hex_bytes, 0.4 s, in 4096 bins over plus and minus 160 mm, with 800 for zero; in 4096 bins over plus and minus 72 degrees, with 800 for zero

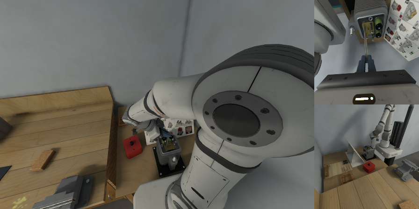R 54 470 321, 68 72 10, -16 2 99, 7. Base. Camera 785, 0 64 77, 100 0 0

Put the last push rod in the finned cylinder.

8447FF855800800800FF7800800800
